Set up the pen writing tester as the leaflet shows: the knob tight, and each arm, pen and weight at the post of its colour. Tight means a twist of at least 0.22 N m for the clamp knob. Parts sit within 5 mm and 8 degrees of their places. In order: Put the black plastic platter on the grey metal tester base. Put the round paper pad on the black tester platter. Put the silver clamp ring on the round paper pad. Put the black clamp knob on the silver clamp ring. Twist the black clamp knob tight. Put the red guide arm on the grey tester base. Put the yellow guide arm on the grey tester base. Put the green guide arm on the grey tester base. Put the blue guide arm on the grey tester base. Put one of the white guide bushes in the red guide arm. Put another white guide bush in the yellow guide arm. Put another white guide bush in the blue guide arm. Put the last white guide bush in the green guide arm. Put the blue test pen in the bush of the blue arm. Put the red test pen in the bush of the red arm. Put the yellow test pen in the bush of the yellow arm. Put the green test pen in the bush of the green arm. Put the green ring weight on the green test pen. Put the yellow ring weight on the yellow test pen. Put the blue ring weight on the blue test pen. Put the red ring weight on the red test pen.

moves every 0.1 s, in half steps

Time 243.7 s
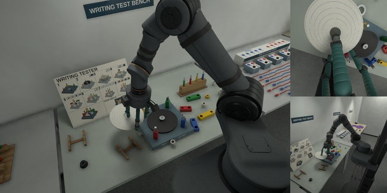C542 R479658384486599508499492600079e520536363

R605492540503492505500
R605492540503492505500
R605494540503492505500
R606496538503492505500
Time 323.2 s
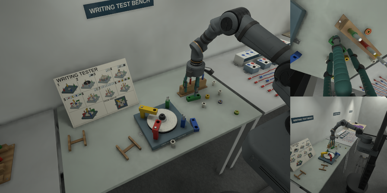C542 R561683459500600500472500596064e583567424

R500506500
hold
hold
R500500500
hold
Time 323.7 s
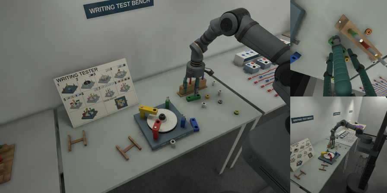C542 R561684459500600500471500596064e583567424

R500504500
R501522496500502500500
R500540494
R499548497500502500500
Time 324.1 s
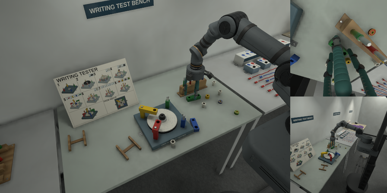C542 R561690458500600500472500596064e583570425

R500544500
R500526500
hold
hold
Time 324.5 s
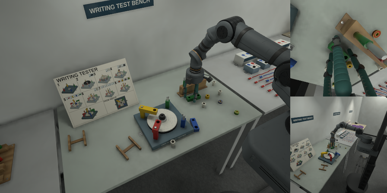C542 R561694458500600500473500596064e582575426

R500500500500500500472
hold
hold
hold
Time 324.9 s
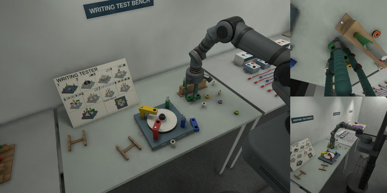C542 R561694458500600500473500596045e582575426

hold
hold
hold
R500500500500500500493
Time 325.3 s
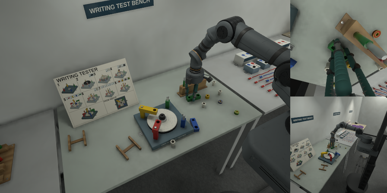C542 R561694458500600500473500596041e582575426

hold
hold
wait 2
R500480500
R500456500
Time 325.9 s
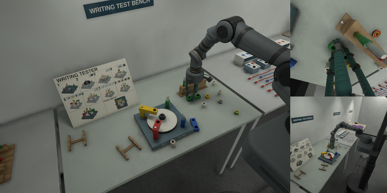C542 R561693458500600500473500596041e582574425

R500428500
R501410498498502499500
R501400498498514499500
R501402498498528499500
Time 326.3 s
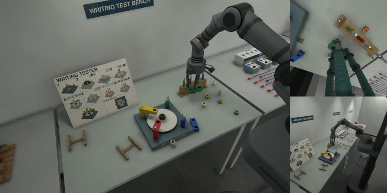C542 R561675458500600500477500597041e584560422

R500412500499548497500
R495426496499564497500
R477444486500572500500
R462458475500574500500
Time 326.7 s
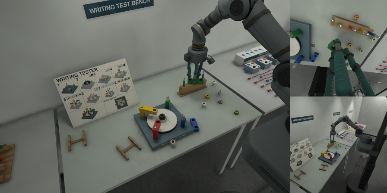C542 R559658457500600500520500598041e585550416

R451474464500572500500
R446486461500572500500
R442496459498574499500
R441500461498574499500
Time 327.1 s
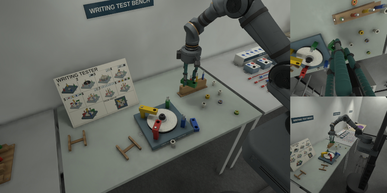C542 R548655449500600500568500574041e578546411

R441500461500572500500
R444500460500572500500e465500478
R444500460500572500500e468502476
R444500460500572500500
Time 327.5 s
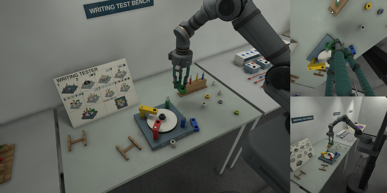C542 R536655440500600500596500528041e569546406

R441502461500572500500
R441508461500572500500
R449520464502564501500
R456528468501550503500
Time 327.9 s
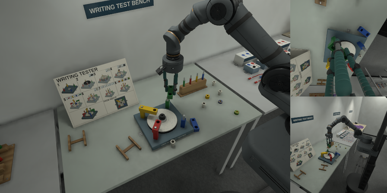C542 R525656432500600500599500483041e560547401

R471530480499530502500
R488524492
R498516499
R500508500
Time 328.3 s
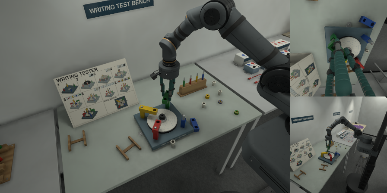C542 R520662429500600500594500465041e556550401

hold
hold
hold
hold
R500502500500502500500
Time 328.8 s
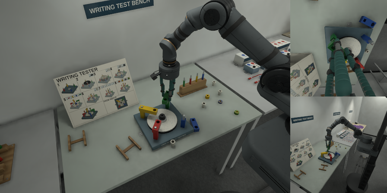C542 R520663429499600500594500465041e556550401

R498506499
R498510499500502500500
R500512500
R500512500
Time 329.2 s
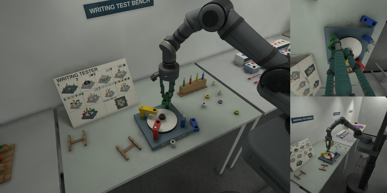C542 R520665429500600500593500464041e556552401

R500510500
R500510500
R500510500
R500512500
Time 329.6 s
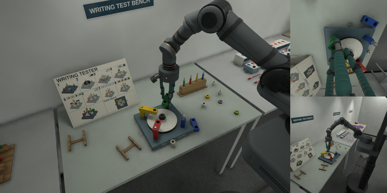C542 R520667429500600500593500464041e555553402

R500512500
R500510500
R500510500
R500512500
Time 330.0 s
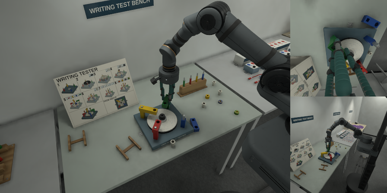C542 R520670429500600500593500464041e554555402

R500512500
R500510500
R500510500
hold
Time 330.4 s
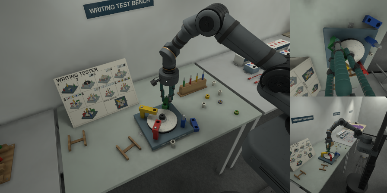C542 R520672429499600500593500464041e554556403

R500502500
hold
hold
R500502500500500500510
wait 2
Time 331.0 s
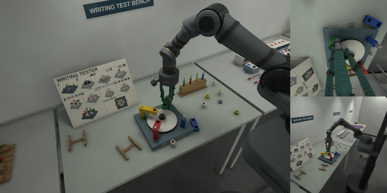C542 R520672428499600500593501464044e553556403

hold
R500490500
R500474500
R503456499500498500500
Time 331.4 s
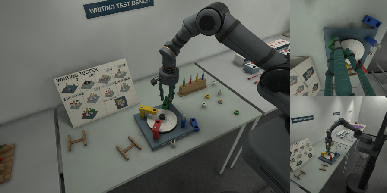C542 R520671429499600500593501464051e554555402

R508442494500492500500
R517446487500478500500
R530466479500456500500
R539486473499440497500
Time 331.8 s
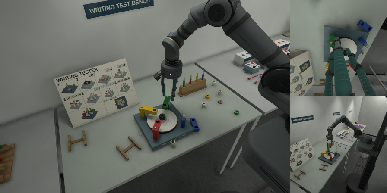C542 R524660426499600500598501481051e559546399

R541500472499432497500
R539508473500430500500
R539510473500430500500
R539510473498432499500
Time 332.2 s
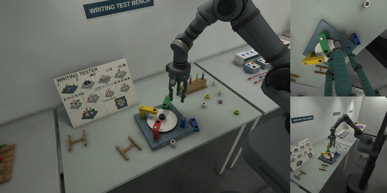C542 R532660420499600501595501531051e565542397

R539512471498432499500
R539514471498430499500
R539512473501430498500
R537512472500432500500
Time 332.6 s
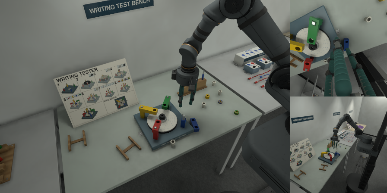C542 R540663415499600500571500570051e569540395

R537512472498430499500
R539514473498430499500
R538516475500430500500
R536520474500432500500
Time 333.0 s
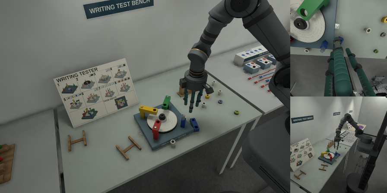C542 R549666409499600500521500598051e572539394

R534524475499432497500
R528530480499430497500
R520538486500430500500
R514544490500434500500
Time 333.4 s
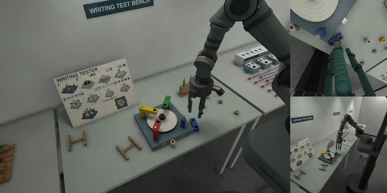C542 R555673405500600500469500595051e571543395

R508548494500442500500e488544511
R501546498500456500500
R500534500500478500500
R500522500
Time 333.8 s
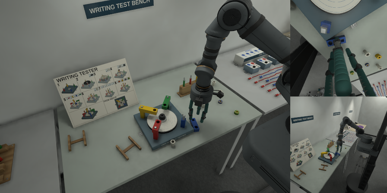C542 R556682404500600500441500581051e568551397

R497512501
hold
R500500500
hold
hold
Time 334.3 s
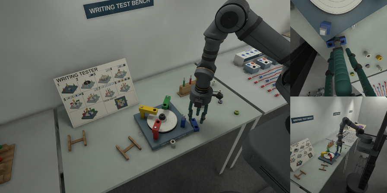C542 R556684404500600500441500581051e567552397

R500522500
R500544500500502500500
R500550500
R500542500
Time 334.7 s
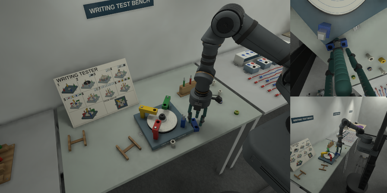C542 R555689404498600501441498581051e565557399

R504544499497502497484
R496504507498500499500
R497504508499500496500
R499506510502498494512
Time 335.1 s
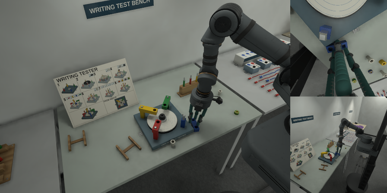C542 R554689404493600502441495581035e566556398

R504506508
hold
hold
R498504506
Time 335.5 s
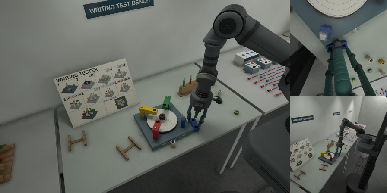C542 R554689404495600503441495580051e567557397

R503500505
R501500503
R499500504500502500497
R499500502
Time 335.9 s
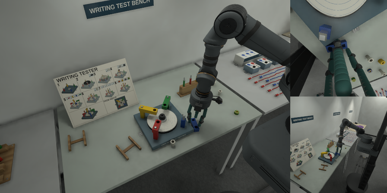C542 R554689404495600503441495581051e567557397

R499496502499500497500
R502486501496500492500
R500476500495500490500
R500478500
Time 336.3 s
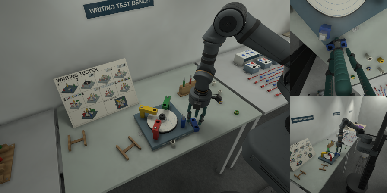C542 R554686404499600500441499581050e567554397

R500484500499500497500
R502490501
hold
hold
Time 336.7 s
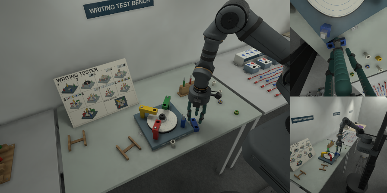C542 R554684404501600500441500581050e567552397

R500500500
R501502503
R503504505
R504508508
R504508508
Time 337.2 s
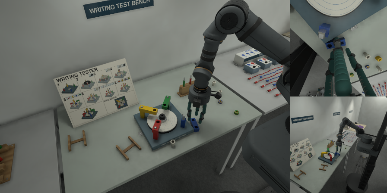C542 R555685405501600500441500581050e568553398

R504508508500502500500
R504508508
R504508508e492506512
R504508508e494506511
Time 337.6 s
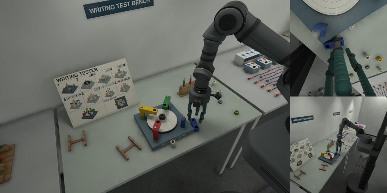C542 R556686406501600500442500581050e567555400

R502510507
R501510504
R499510502
R500512500
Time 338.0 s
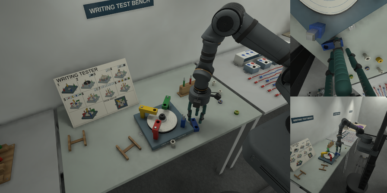C542 R556688408501600500442500581050e567557401

R500512500
R500510500
R500510500
R501510496
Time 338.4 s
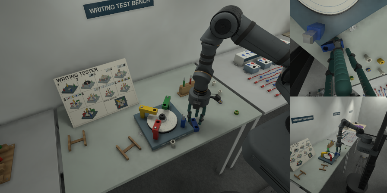C542 R556691408501600500442500581050e566559402

R502510494
R503508492
R502508494
R503510492
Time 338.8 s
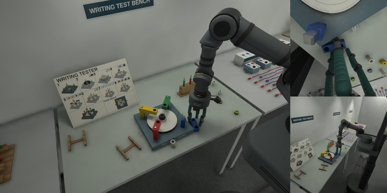C542 R556693406501600500442500581050e565560401

R503510492
R502506494
hold
hold
